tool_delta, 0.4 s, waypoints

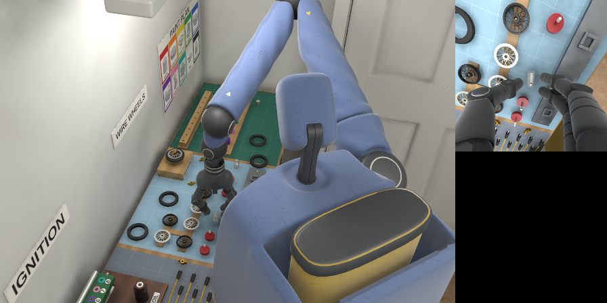R -30 1204 1086, 1 100 0, 100 -1 4, 30, tips 0 -27 177, 15 25 178, -15 26 178. Base. Camera 1249, 1 66 75, 100 -1 0

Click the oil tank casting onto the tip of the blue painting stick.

R501499501t500500500i500500500m500500500 B500500500
